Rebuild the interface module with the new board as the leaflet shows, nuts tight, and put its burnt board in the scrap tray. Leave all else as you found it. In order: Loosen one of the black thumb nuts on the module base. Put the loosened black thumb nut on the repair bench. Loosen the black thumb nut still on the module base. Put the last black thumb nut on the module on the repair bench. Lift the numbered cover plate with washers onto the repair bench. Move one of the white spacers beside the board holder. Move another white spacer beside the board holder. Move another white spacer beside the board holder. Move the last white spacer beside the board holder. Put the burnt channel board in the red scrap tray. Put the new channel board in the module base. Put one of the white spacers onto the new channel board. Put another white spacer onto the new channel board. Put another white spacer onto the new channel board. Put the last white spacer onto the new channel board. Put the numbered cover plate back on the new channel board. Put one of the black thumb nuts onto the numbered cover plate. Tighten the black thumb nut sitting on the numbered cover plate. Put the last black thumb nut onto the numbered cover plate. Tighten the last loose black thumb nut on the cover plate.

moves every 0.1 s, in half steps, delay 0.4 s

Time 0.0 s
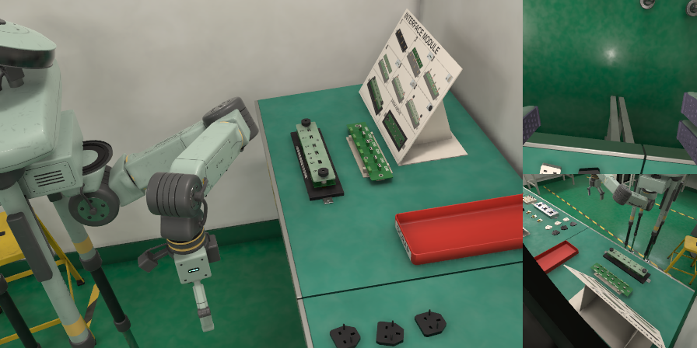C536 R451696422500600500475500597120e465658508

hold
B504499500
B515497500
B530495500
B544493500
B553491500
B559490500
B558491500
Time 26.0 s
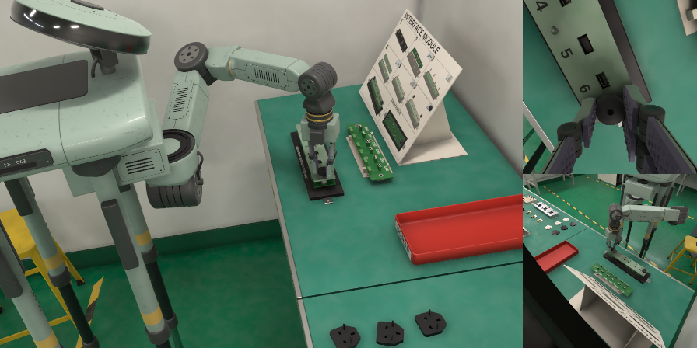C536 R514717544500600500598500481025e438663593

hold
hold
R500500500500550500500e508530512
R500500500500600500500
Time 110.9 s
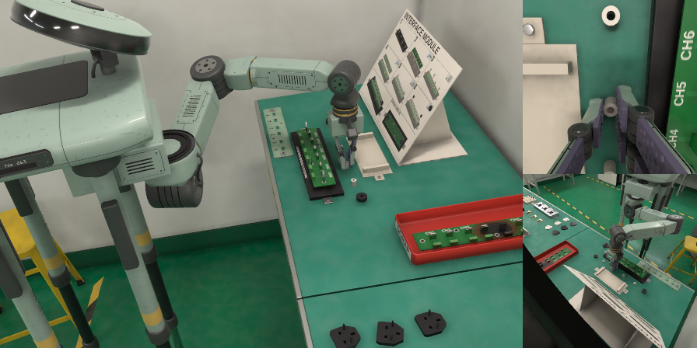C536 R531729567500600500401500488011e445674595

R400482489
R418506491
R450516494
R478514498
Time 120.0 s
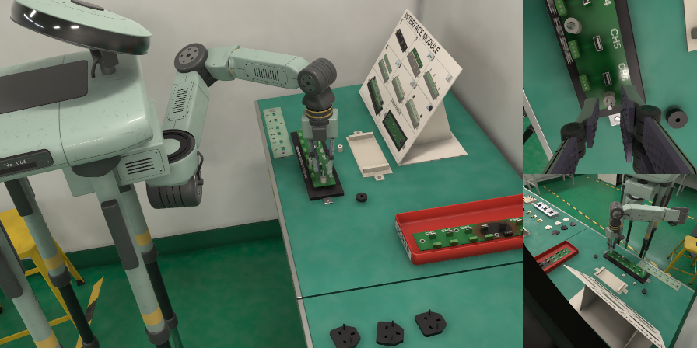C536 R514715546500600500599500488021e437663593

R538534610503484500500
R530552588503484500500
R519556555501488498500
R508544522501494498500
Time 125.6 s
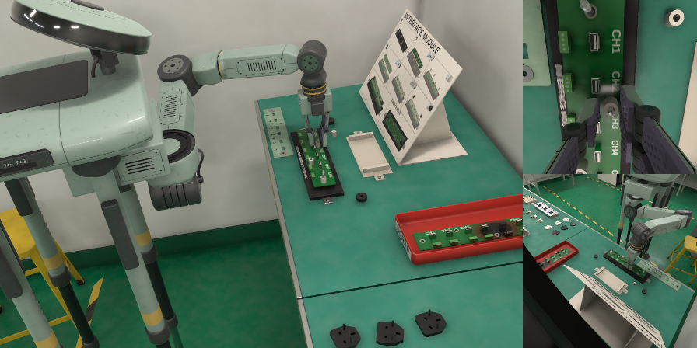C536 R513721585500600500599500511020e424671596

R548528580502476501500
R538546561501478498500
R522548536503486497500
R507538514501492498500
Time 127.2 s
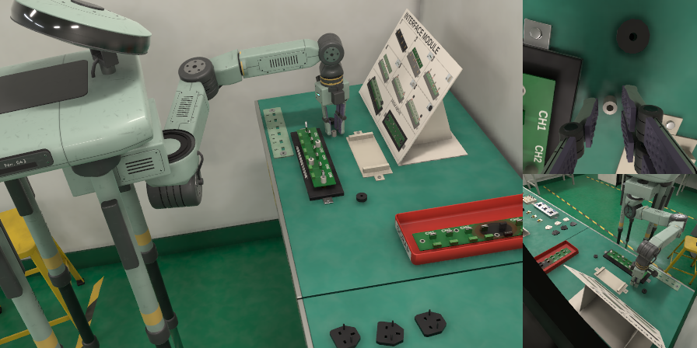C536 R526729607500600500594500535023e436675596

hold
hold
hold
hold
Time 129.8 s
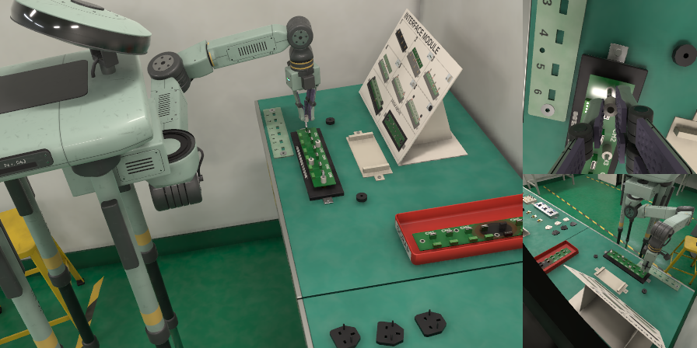C536 R506714606500600500594500535011e418668595

R500562500
R502530501
hold
hold
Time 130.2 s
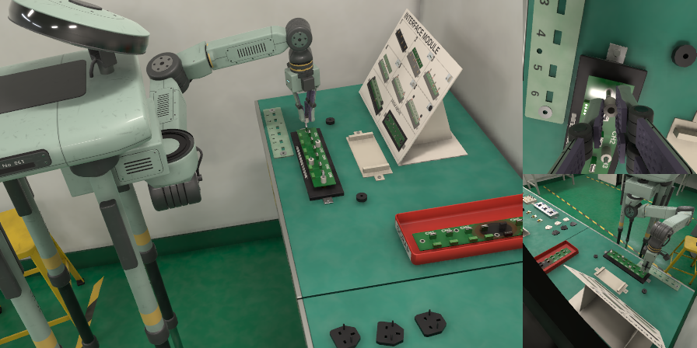C536 R506716605500600500594499535011e418669595

hold
R502498501501500498510
hold
hold
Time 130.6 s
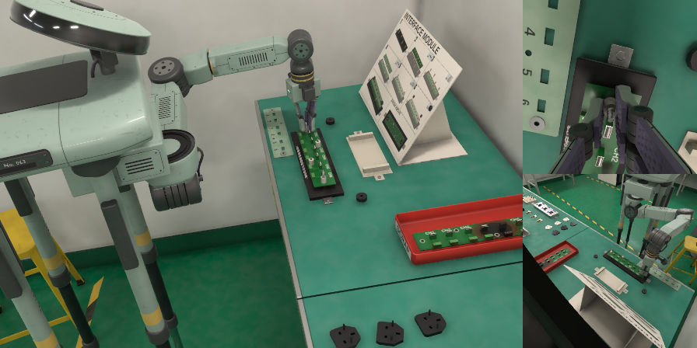C536 R506723606500600500594500535011e417672596

hold
hold
hold
R500496500
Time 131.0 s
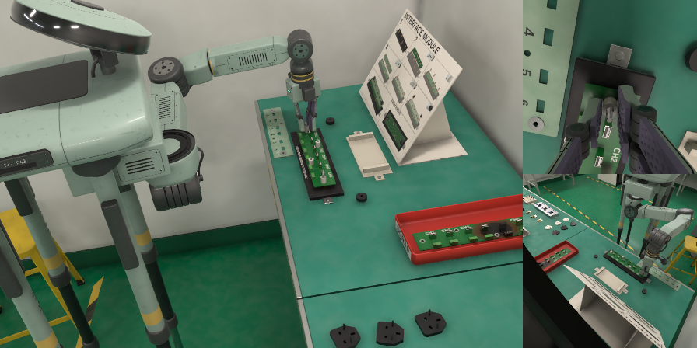C536 R506723606500600500594500535019e417672596

R500486500
R500474500500500500540
R500464500500500500540
R489464507500502500540
R466470521500508500540
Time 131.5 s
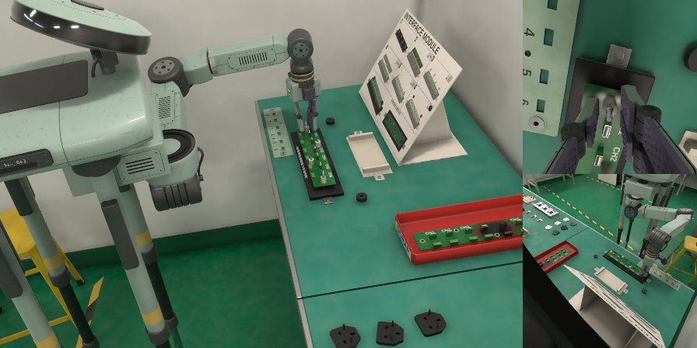C536 R506722606500600500594500535021e417672596

R438484539500514500500
R414502556500520500500
R411530556499522502500
R433562543499522502500
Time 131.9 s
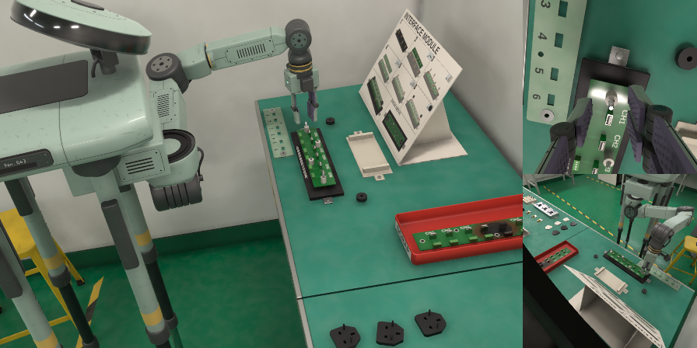C536 R504715607500600500594500534038e416669595

R461574525502518501500
R484560510502512501500e480538502
R496538502500508500500
R500516500
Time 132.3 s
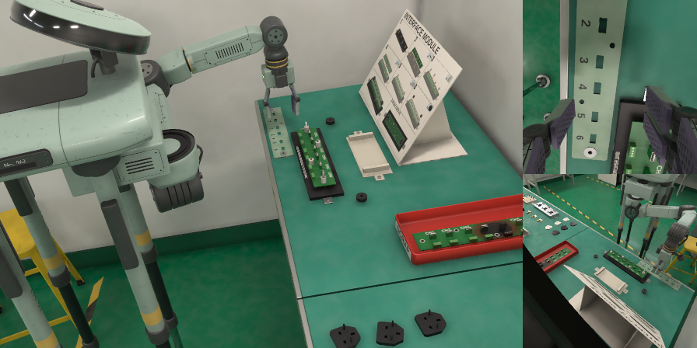C536 R487718617500600500598500520066e403671593

hold
hold
hold
R500506500
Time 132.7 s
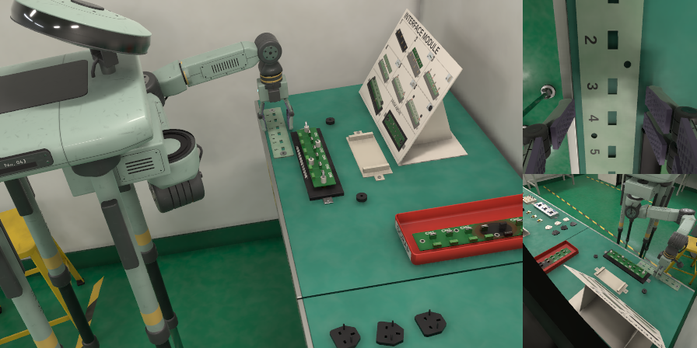C536 R484729619500600500599500511066e398679593

R500514500
R500516500
R500512500
hold
hold
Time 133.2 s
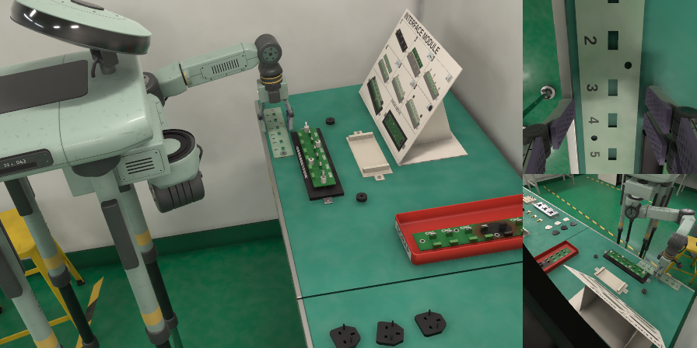C536 R484730620500600500599500512066e398680593

R500500500500500500481
hold
hold
hold
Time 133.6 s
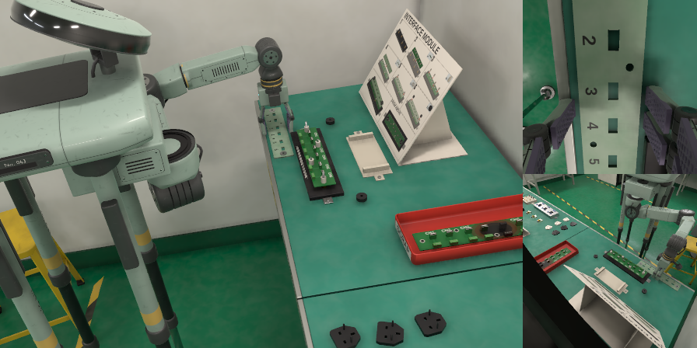C536 R484732620500600500599500512066e398681593

hold
hold
hold
hold
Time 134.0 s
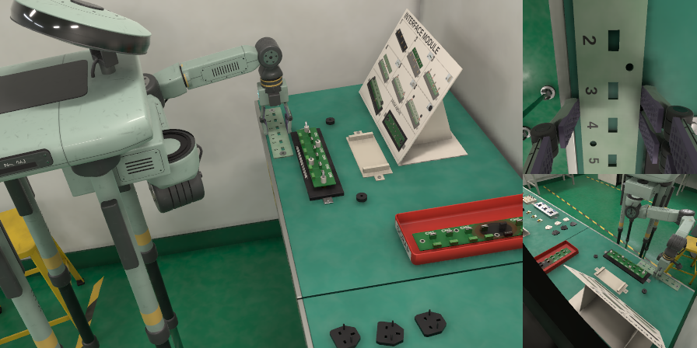C536 R484732619500600500599500512057e398681593

hold
R502496501
R503488500
R501476498
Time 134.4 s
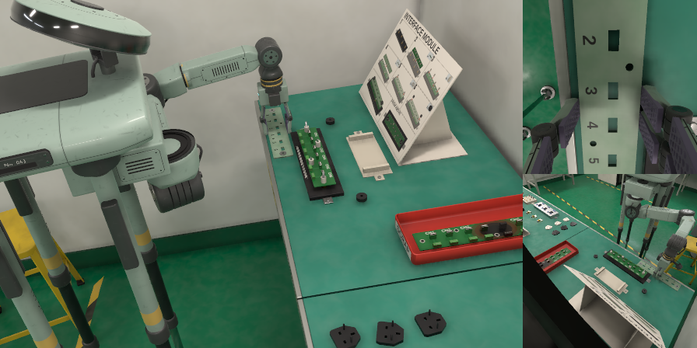C536 R484732619500600500599500512056e398681593

R501464496
R507450485
R515442473
R523448460
R530458449
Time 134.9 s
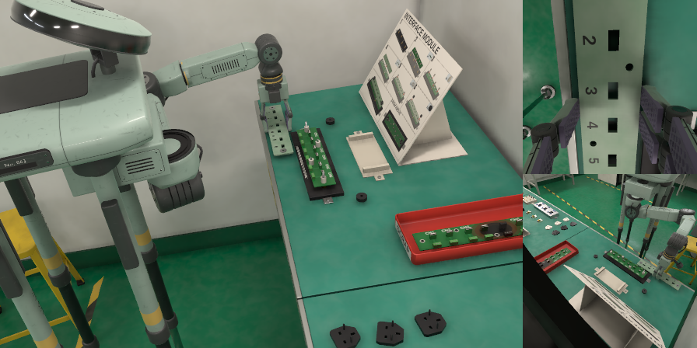C536 R484728619500600500599500512056e398680593

R533472442
R536480436
R537488434
R538494433
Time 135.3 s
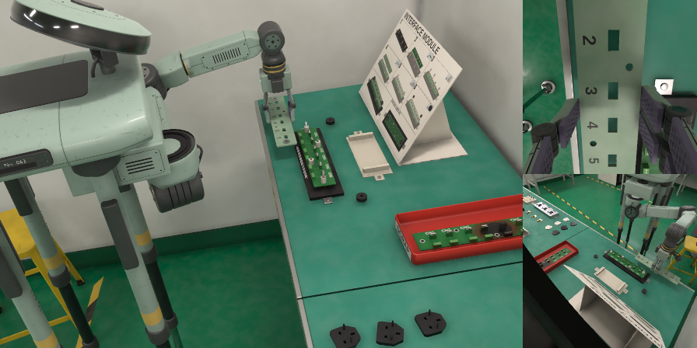C536 R488717613500600500599500512056e401673592

R538498433e535494506
R538500433e539498507
R538500436500500500500e541490503
R537500437e541486501
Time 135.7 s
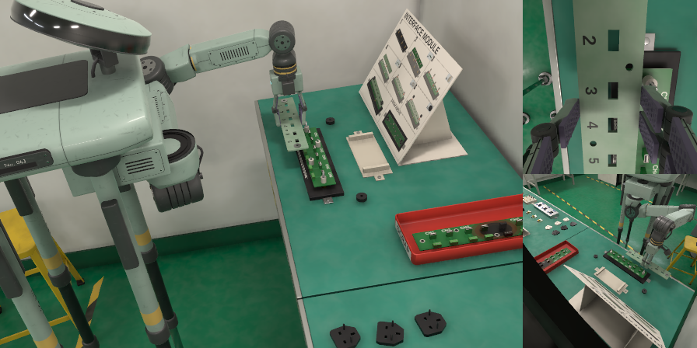C536 R496713599500600500599500512056e406669593

R535500440e540492502
R528502448e536494501
R520508464
R511514481
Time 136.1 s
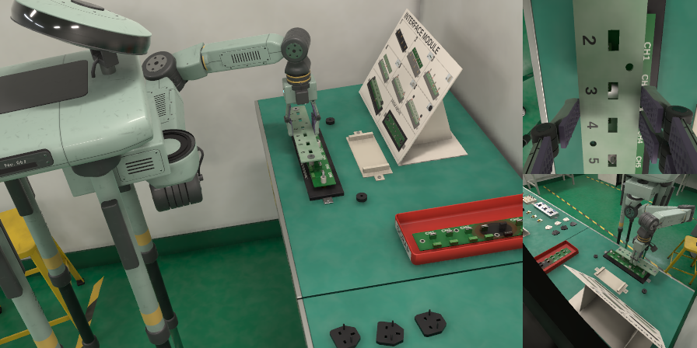C536 R504713585500600501599500512056e414667594

R505510491
hold
hold
hold
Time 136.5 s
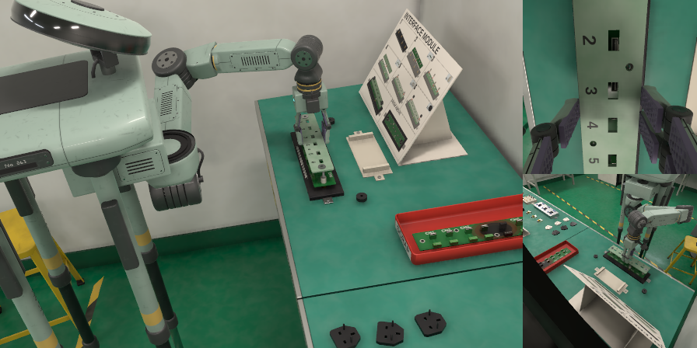C536 R510715575500600500599500512056e422665594

hold
R499502502
R500508500
R500516500
R500522500
R500526500
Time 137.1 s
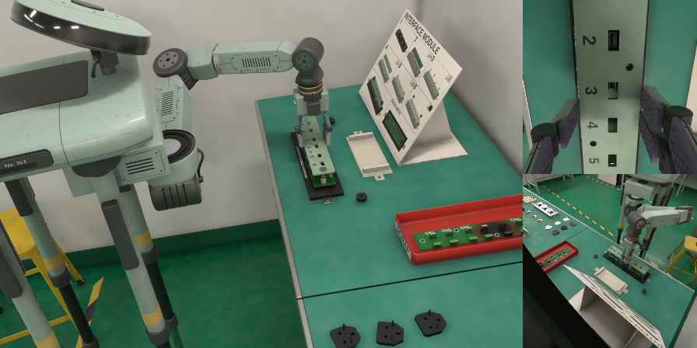C536 R510716575500600500599500512056e422666594

R500516500
R500506500
hold
hold
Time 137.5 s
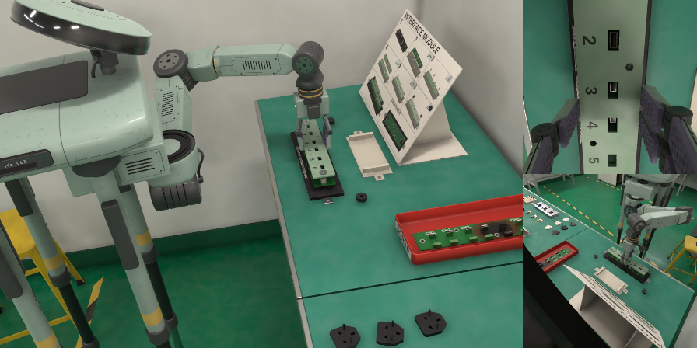C536 R510719575500600500599500512056e422667595

R500502500500500500510
hold
hold
hold
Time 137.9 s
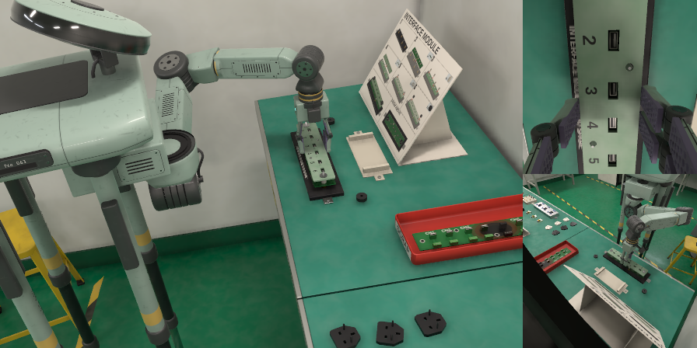C536 R510721575500600500599500512056e422668595

R502490504
R504476511
R510472535500500500472
R521482568
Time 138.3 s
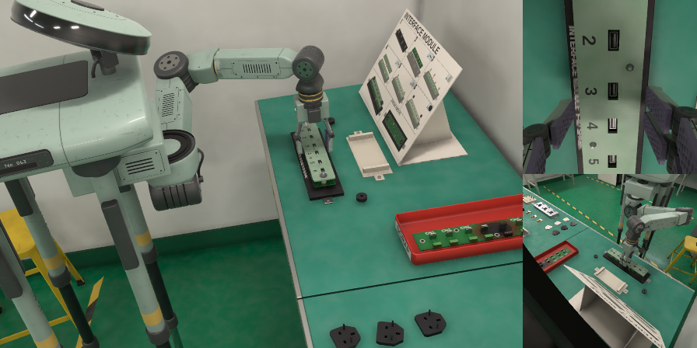C536 R510721575500600500599500512066e422668595

R531496597
R535500613
R536502619
R536504625
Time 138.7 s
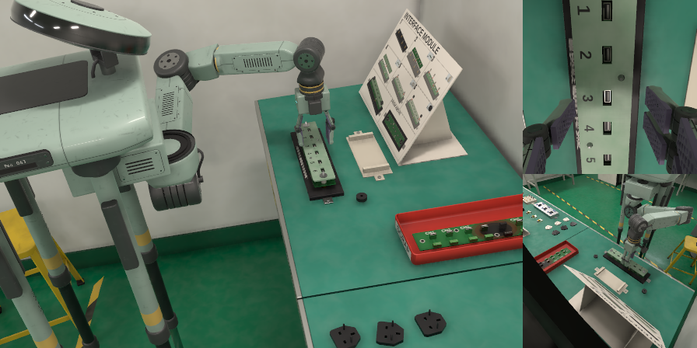C536 R512717580500600500599500512064e423667595

R534514615
R532530605
R524542575
R513542540
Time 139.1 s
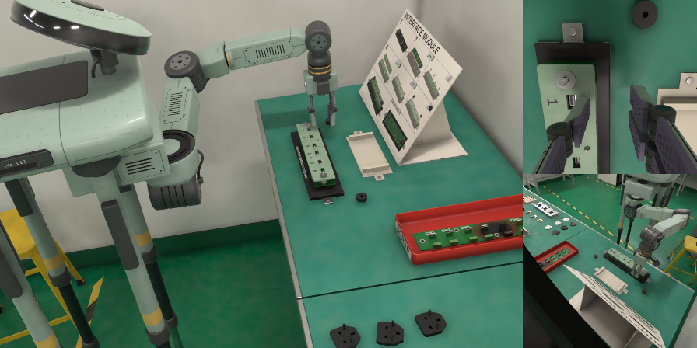C536 R519717604500600499599500512038e429669595

R505530512
hold
R500504500
hold
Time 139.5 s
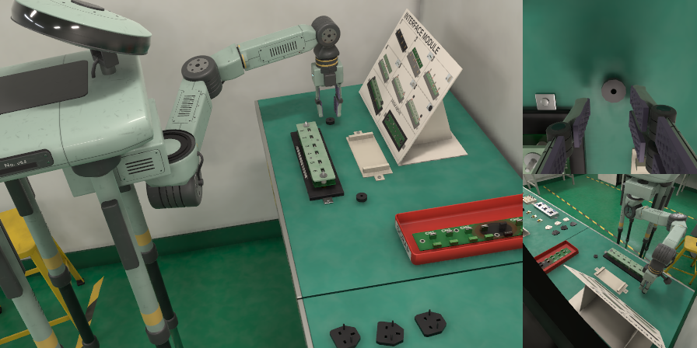C536 R524723623500600499599501512038e439673596

hold
R500510503
R500522503
R502526501
R500518500500500500482
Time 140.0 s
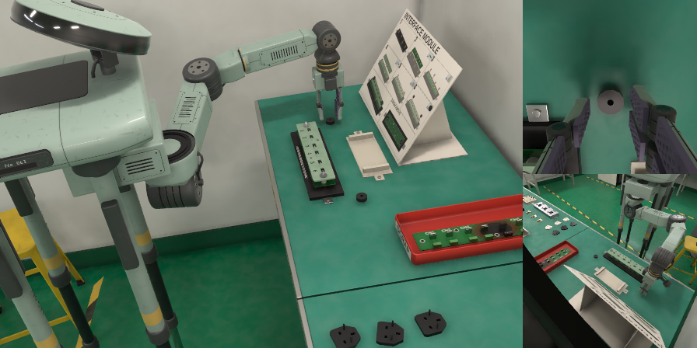C536 R525726624500600500599500512038e439675596

R500510500
hold
hold
hold
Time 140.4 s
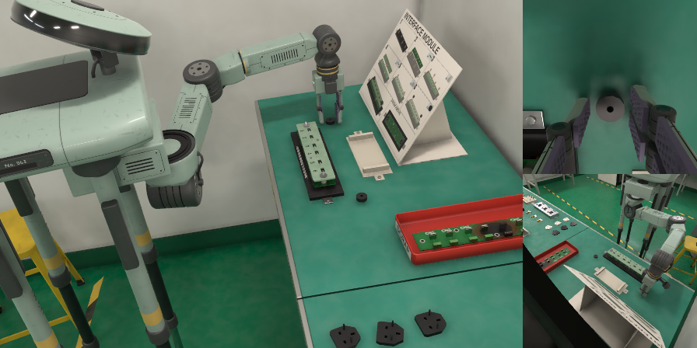C536 R525730624500600500599500512038e439677597

hold
hold
R500500500500500500492
R500496500500498500500
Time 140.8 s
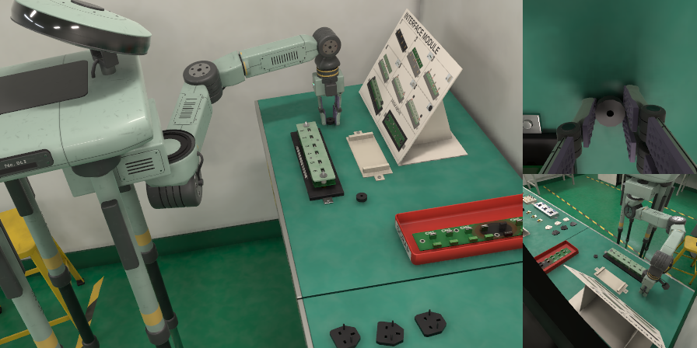C536 R525731624500600500599500512026e439678597

R498480499500486500500
R498458496500468500500
R489432488500442500500
R477420478500420500500e478456492
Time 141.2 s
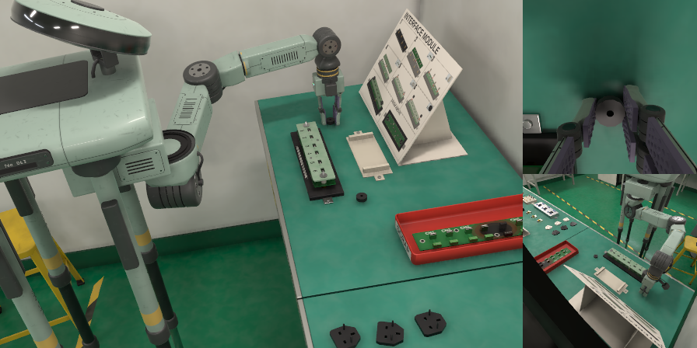C536 R525731624500600500599500512025e439678597

R458436460500410500500
R441458443499406502500
R436482436497412500500
R439496439497420500500
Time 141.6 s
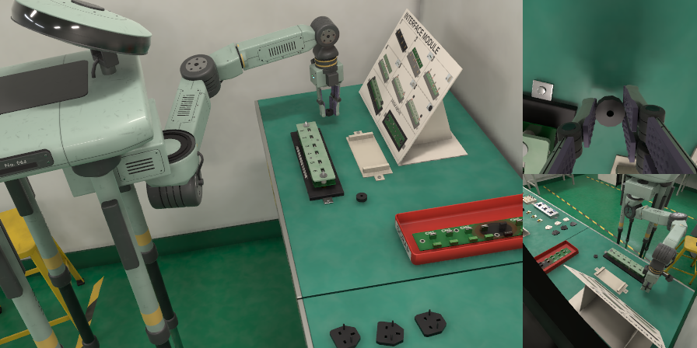C536 R523720623500600500591499542025e438673596

R455508454497440500500
R475516477497464500500
R492514491496484502500
R497506497499494502500
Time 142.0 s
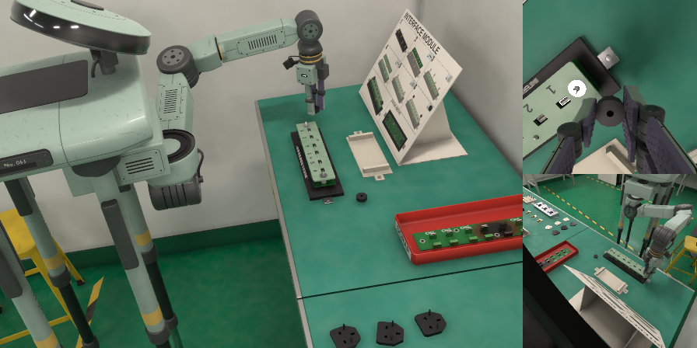C536 R511712610501600501545499589025e425664594

hold
hold
R499502502
R497504500
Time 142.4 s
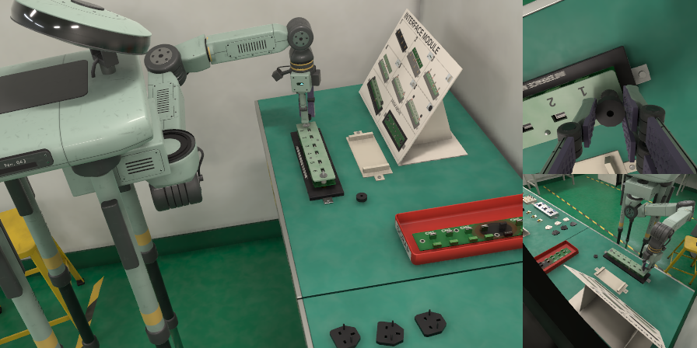C536 R506715606500600500522500597025e417662592

R498506499
R500510500
R500514500
R500516500500508500500
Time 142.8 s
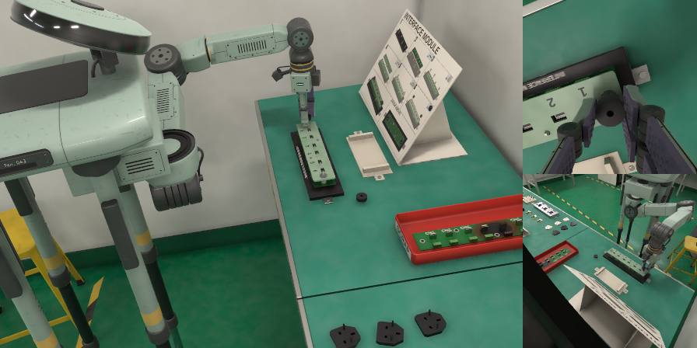C536 R506715606500600500522500598025e417661592

R502514501500548500500
R502502501500592500500
R503502500500612500500e503538513
R503502500500616500500
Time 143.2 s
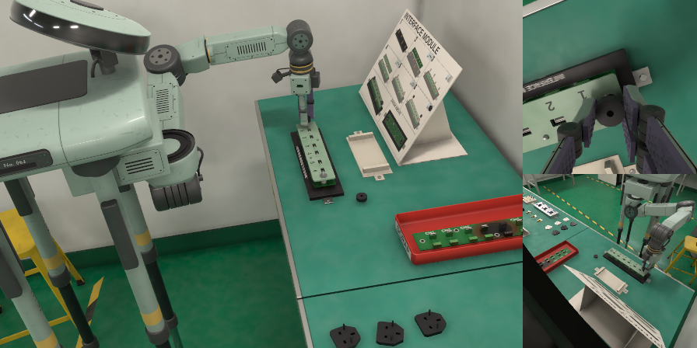C536 R506717606500600500523500597025e417662592

R503502500500616500500
R500502500500618500500
R500502500500616500500
R500502500500616500500e503508503
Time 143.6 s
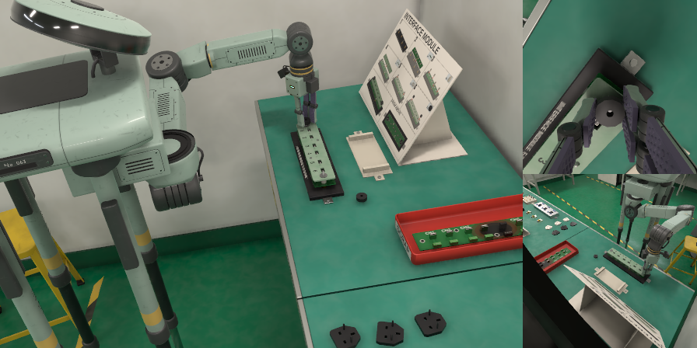C536 R506718606500600500577500564025e417667594

R500502500500618500500e500498500
R500502500500616500500
R500502500500616500500
R499502502500618500500e501494498
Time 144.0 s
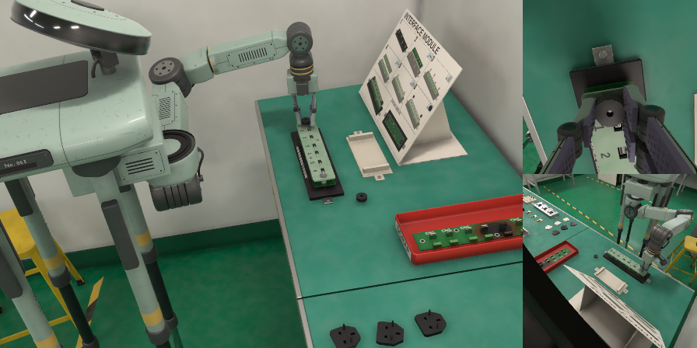C536 R506718606500600500598500482025e417673596

R499502502500614500500
R499502502500616500500
R499502502502616501500e498496499
R499502502502616501500e500488497
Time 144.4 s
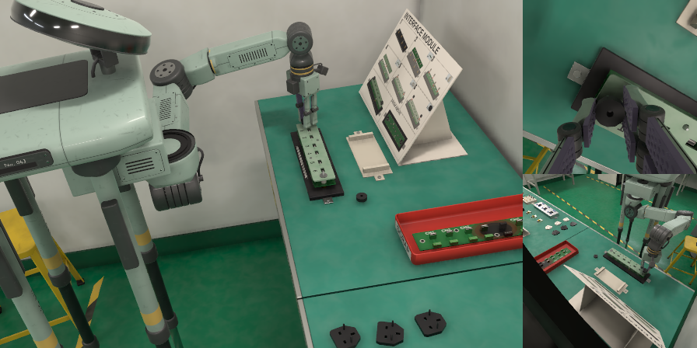C536 R506718606500600500551500414025e418674596

R497502503500614500500
R497502503500618500500e500500500
R499502504502616501500e500490497
R499502504503616500500
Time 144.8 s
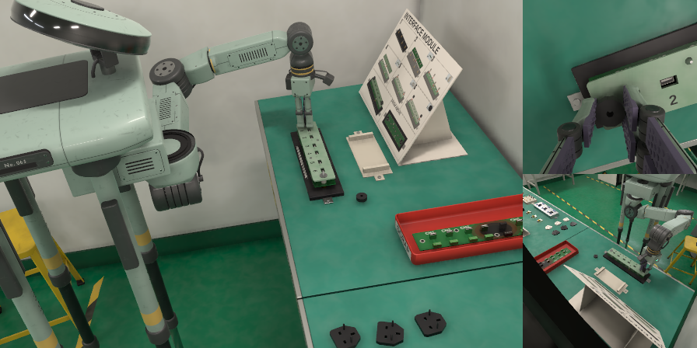C536 R506718606500600500468500405025e418673596

R499502504501616498500e500510503
R500502503500616500500e501492498
R502502504501618498500
R502502504501614498500
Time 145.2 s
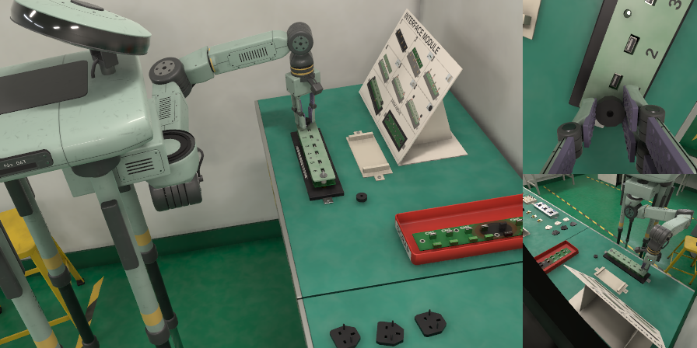C536 R506718605500600500407500462025e418673596

R502502504501616498500
R502502504501608498500
R503502503501566498500
R503502503501526498500
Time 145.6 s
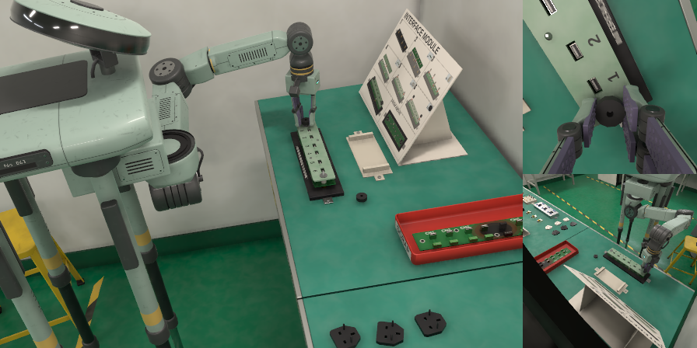C536 R506718605500600499411500546025e418673596

hold
hold
R503502503501500498513
hold
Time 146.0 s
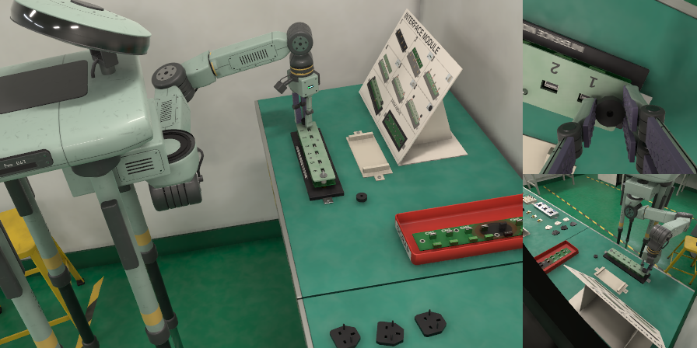C536 R506718605499600500454500589025e418677597

hold
hold
R500498500500490500500
R500500500500448500500
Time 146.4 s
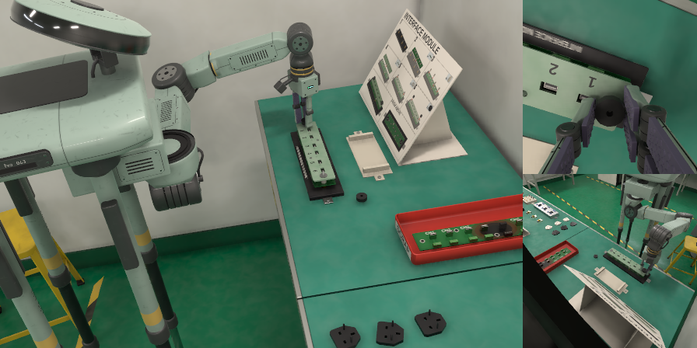C536 R506718606500600500456500590029e419677597

R500500500500406500500e492474494
R500500500500386500500
R500498500498380499500
R502500501498378499500
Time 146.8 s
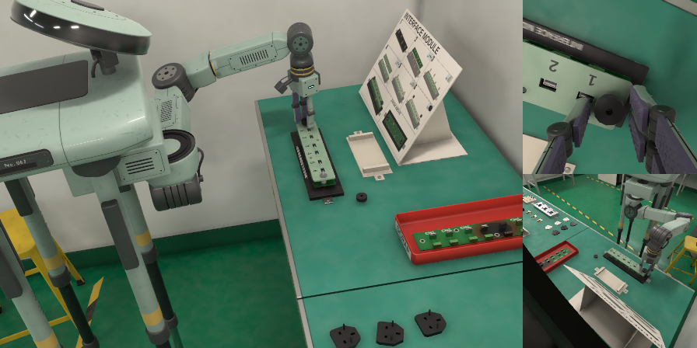C536 R506718606500600500449500586038e419677597

R500500503500380500500
R500500500500382500500
R500498500500380500500
R500500500500378500500
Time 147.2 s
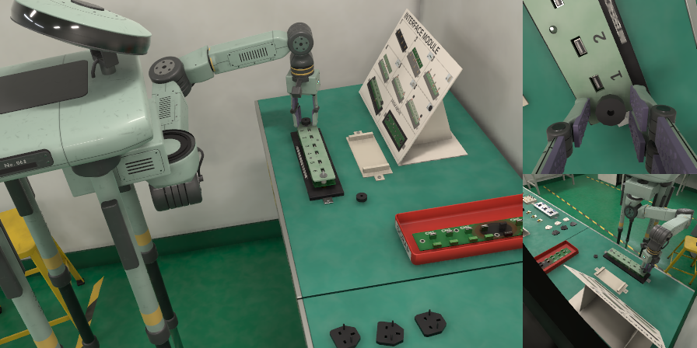C536 R506718606500600500402500518038e418672596

R500498500500378500500
R499500502500378500500e497492497
R500500500500380500500
R500500500500378500500e498498499
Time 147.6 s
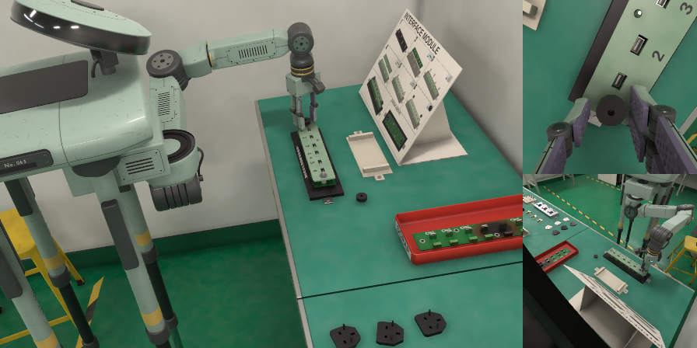C536 R506718606500600500424500436038e417666594

R500498500500378500500e497504500
R500500500500378500500e498500499
R500500500500380500500e499504502
R498500499500380500500
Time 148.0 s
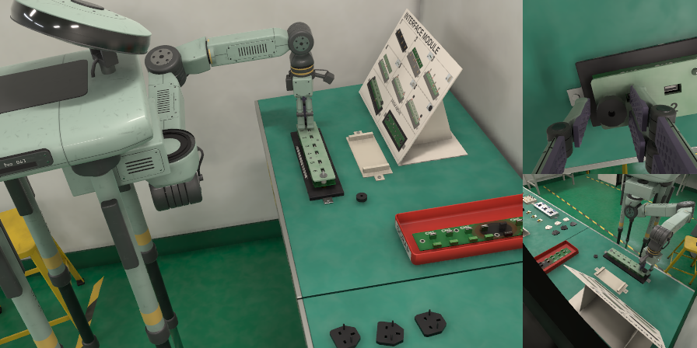C536 R506718606500600500503500400038e417663593

R500500500500378500500e500506503
R500500500500380500500e502504501
R501500498500380500500e502504501
R500498497500380500500e500500500
